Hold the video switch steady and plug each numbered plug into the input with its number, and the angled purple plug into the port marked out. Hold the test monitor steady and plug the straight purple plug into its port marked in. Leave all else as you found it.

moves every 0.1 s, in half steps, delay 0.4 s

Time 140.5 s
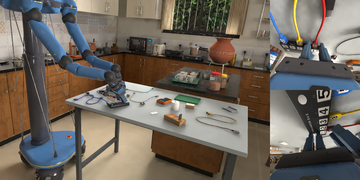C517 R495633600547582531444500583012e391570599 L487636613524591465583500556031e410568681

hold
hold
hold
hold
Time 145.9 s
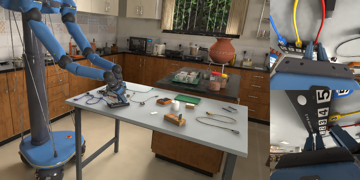C517 R495633600549582531444502583012e391569599 L487637614521593468583501556019e414562678

L503502495
L503502495
hold
hold
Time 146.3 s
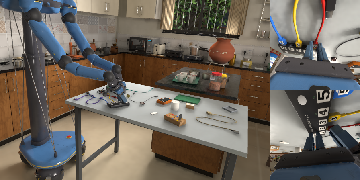C517 R495633600548582531444502583012e391570599 L487637614522592468583500556019e413564678

L505504496498502499500
L504504498497506498500
L500504504
L498504508
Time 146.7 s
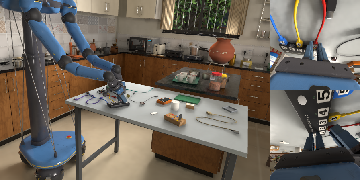C517 R495633600549582531444501583012e391570599 L487637613522592466583500556019e412565679

L500506504500500500500
L507504497
L509506494
L510504492
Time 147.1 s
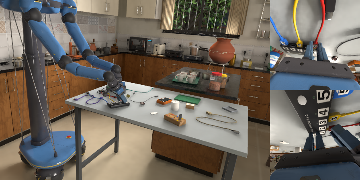C517 R495633600548582531444501583012e391570599 L486637614522591464584500553019e411567681

L509504489
L508504491
L508504491
L511504490
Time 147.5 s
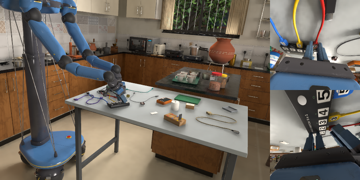C517 R495633600548582531444501583012e391570599 L486637614523591464584500554019e411567681

L513504487
hold
L514504485
hold
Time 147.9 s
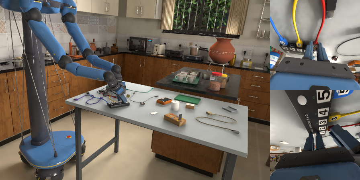C517 R495633600549582531444502583012e391570599 L487637613522591465584500554019e412565680

hold
L508504495
L503502502
L502502501
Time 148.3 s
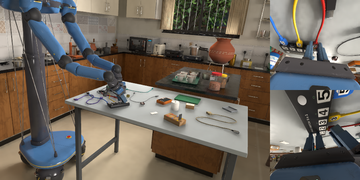C517 R495633600549582531444502583012e391569599 L487637613522591466585500553019e413564679

hold
L506504494
L510504492
L510504492
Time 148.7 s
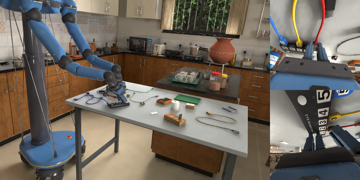C517 R495633600548582531444501583012e391570599 L487636614523591464584500553019e411566680

L511504490
L512504488
L513504487
hold
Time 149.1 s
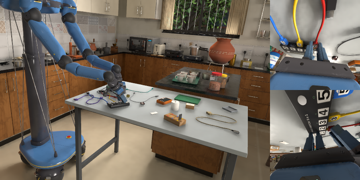C517 R495633600549582531444501583012e391570599 L487637613522591465585500553019e412566680

hold
L513504487
hold
hold
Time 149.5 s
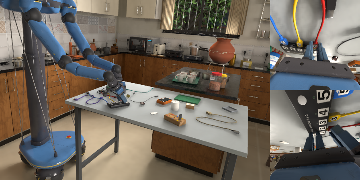C517 R495633600549582531444502583012e391569599 L487637613521591465585500553019e413565679

L508506495
L503510502
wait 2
L503508495
L505508491
L506508490
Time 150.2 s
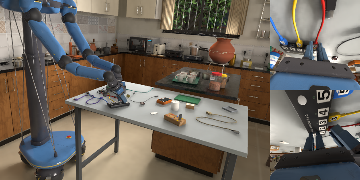C517 R495633600549582531444501583012e391570599 L487637614523591464584500554019e411566680

L508508491
L509508489
L509506489
L509506489
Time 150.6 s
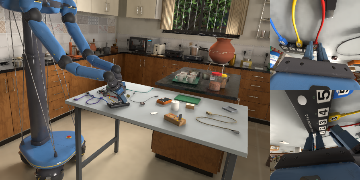C517 R495633600549582531444501583012e391570599 L487637613523590464584500554019e412566680

hold
hold
L511506486
L513504482
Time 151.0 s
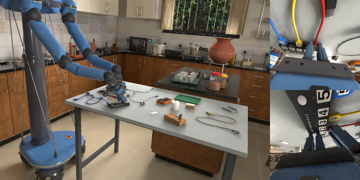C517 R495633600549582531444502583012e391570599 L487637613522591465584500554019e413565679

L514504481
L518504478
L518504478
L519504477
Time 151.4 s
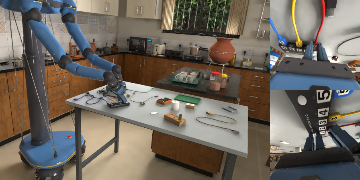C517 R495633600549582531444502583012e391570599 L487637613522591465584500554019e413564679

hold
hold
hold
L512504484
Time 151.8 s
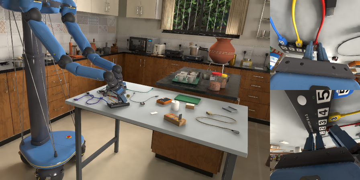C517 R495633600549582530444502583011e391569599 L487637613521592466584500554019e415562678

L509502489
L508500491497500498500
L508498491
L508498491498500499500
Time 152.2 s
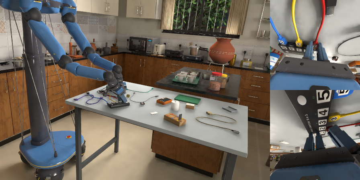C517 R495633600549582530445502583012e391569599 L488637612521592466584500554019e415561677

L508496491
L508496491498500499500
hold
hold
hold
